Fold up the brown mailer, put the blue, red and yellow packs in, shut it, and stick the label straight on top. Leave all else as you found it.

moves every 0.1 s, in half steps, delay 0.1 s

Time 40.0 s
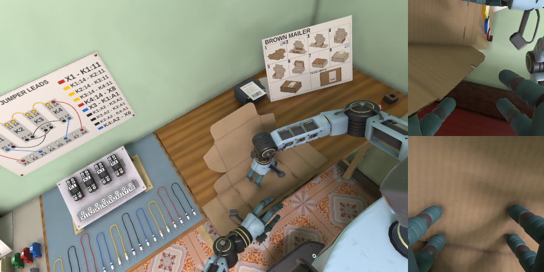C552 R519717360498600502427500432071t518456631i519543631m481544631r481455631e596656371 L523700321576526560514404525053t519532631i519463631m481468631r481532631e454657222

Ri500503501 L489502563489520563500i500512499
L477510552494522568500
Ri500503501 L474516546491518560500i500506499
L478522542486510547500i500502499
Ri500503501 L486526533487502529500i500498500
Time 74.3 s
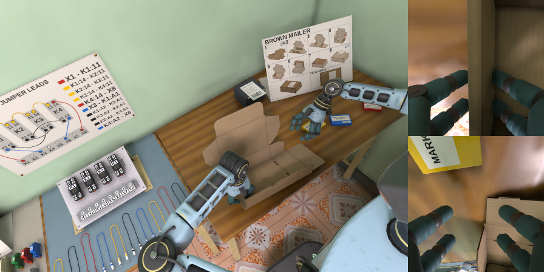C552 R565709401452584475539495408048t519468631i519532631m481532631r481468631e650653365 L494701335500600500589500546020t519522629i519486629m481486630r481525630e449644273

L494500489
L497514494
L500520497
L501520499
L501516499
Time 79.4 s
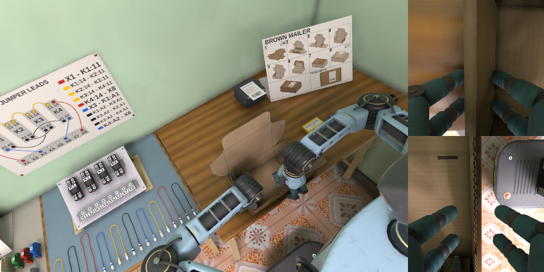C552 R538702339498600504550505413038t519474631i519527631m481527631r481473631e605654374 L500715334496598520587493549025t519524629i519483630m481483631r481527630e449650269

R501518501t500505500i500495500m500495500r500506500 L500500506501502499500t500499500r500499500
Rt500505500i500495500m500495500r500506500 Lr500498500
R501504499t500505500i500495500m500495500r500506500 Lm500502499
Rt500505500i500495500m500495500r500506500 Lt500498500i500502499
Rt500505500i500495500m500495500r500506500 Lr500497500
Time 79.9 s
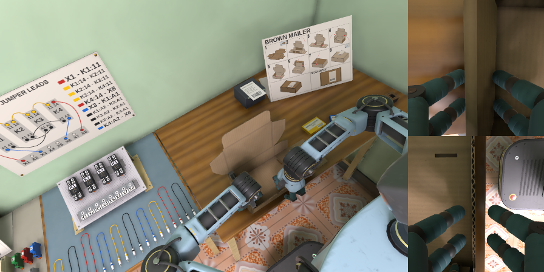C552 R538707339496600507550508413023t519481631i519520631m481520631r481481631e606656374 L500715335498598521587491548026t519525629i519483630m481482631r481528630e449650269

Rt500505500i500495500m500495500r500506500
Rt500505500i500495500m500495500r500506500 Lm500503499r500497499
R501500499t500505500i500495500m500495500r500506500 Lt500498499i500503499
Rt500505500i500495500m500495500r500501500 Lr500497499
Rt500505500i500495500m500495500 L501500499
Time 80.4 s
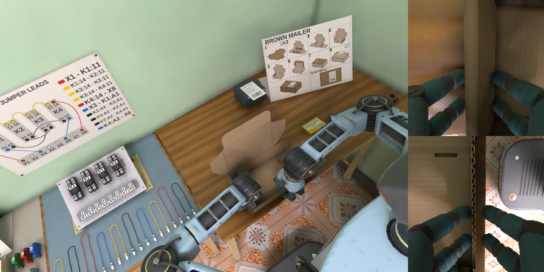C552 R538707339496600507549508413008t519489631i519513631m481513631r481489632e606656374 L500715335498598521587491548025t519524629i519483630m481483631r481527630e449650269

Rt500501500i500495500m500495500 Li500503499
R503502500i500495500m500495500 Lm500504499
R501504501t500505498i500495498m500495498r500506498 Lt500497500i500503499
R501510501499500499500t500513494i500484492m500485492r500518492
R500512503496500499500t500520489i500475484m500476484r500528484
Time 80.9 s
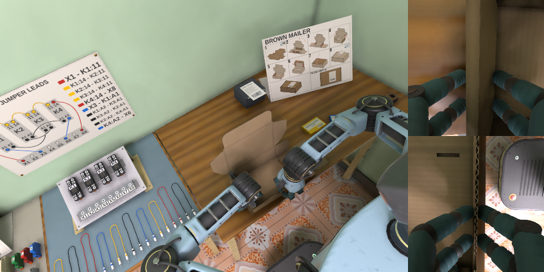C552 R538707339496600507550508414000t519491631i519508631m481507631r481490631e606656374 L500715335498598521587491548025t519524629i519483630m481483631r481527630e449650269

R499514504494500497500t500521488i500472481m500473481r500529482 Li500503499
R497514506491500495500m500473482r500527482
R495514509487500493500t500519489i500472481r500527483 Lm500504499r500497500
R495514512487500493500r500526484 Lt500497499
R493514513488502495500r500527483
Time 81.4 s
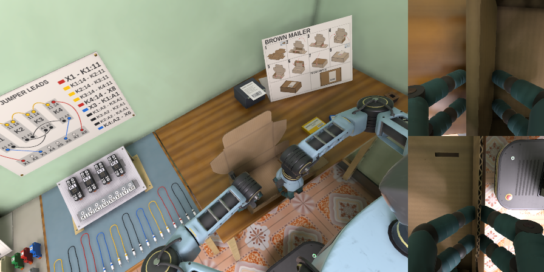C552 R538708340499600502550503414000t519495630i519507630m481506630r481494630e606656374 L500715335498598521587492548024t519524629i519483630m481483631r481526630e449650269

R495514512493502496500
Li500504499
Lt500499499m500504498
Lr500499499
hold
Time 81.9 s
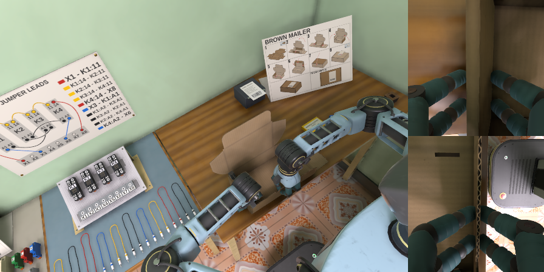C552 R537708341501600497550497413000t519495629i519507630m481507630r481494629e606656374 L500715335498598521587492548022t519522628i519484630m481483630r481525630e449650269

Lt500501502i500503500m500505499r500496500
L500500506500502500500t500493500i500514495m500516494r500485497
L498502509500504500500t500485496i500524489m500526488r500474491
L495502509t500483494i500527486m500529485r500472488
R500514500 L499500504r500479491
L501498501t500494498r500486494
